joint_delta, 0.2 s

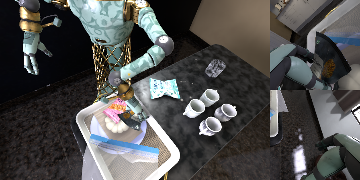R joints 144 43 51 128 82 61 -97, 390 -136 237, 0 0 -100, 100 0 0, 81, tips 13 -10 103, 18 89 104, 3 90 105. L joints 89 39 72 92 -124 -93 126, 455 256 80, 1 2 -100, -38 -92 -2, 62, tips 13 -4 106, 18 -78 107, 4 -80 106. Torso joints 648. Camera 694 272 640, -55 -6 -83, -20 98 6

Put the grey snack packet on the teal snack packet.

R497499498501494498504500 L520555533576504449489495t500497500i500502500m500502500 T502
